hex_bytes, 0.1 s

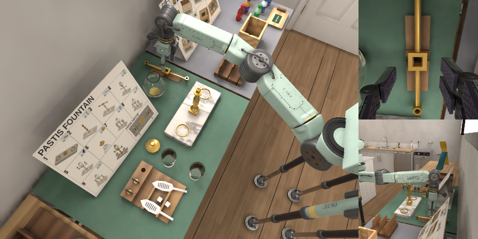R -18 872 708, 0 100 0, 41 0 91, 58. Base. Camera 961, 4 90 44, 100 -4 0

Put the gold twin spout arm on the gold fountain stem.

7FD7F988D80080080084E800800800
